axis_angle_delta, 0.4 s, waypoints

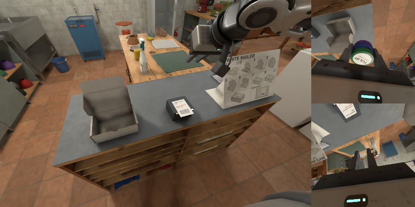R 462 -201 372, 68 6 -73, 0 100 9, 22. L 375 362 390, 34 -9 -94, 26 96 0, 57. Base. Head -10 46. Camera 120 -13 540, 68 -12 -72, -17 -98 0

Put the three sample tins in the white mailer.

right position: -0.1 -0.1 0.0; rotation: 0.03 -0.92 -0.39 0.2
left position: 0.0 -0.1 0.1; rotation: 0.97 0.16 0.19 0.1; gripper: 4.7
base: -0.9 -0.1 5.9
